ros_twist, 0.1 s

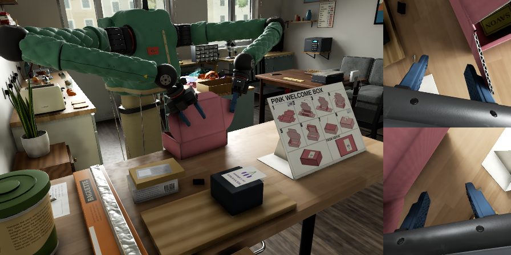R 685 -241 180, 20 47 -86, 70 55 46, 59. L 706 -43 179, 10 -51 -86, -57 67 -47, 60. Base. Camera 1420 -914 526, -70 62 -36, 68 73 -5

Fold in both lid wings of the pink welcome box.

right_twist: {linear: {x: -0.068, y: 0.004, z: -0.043}, angular: {x: 0.24, y: -0.46, z: 0.24}}
right_gripper: {position: 0.059}
left_twist: {linear: {x: -0.068, y: 0.007, z: -0.047}, angular: {x: -0.30, y: -0.38, z: -0.24}}
left_gripper: {position: 0.060}
cmd_vel: {linear: {x: 0.000, y: 0.000}, angular: {z: 0.00}}
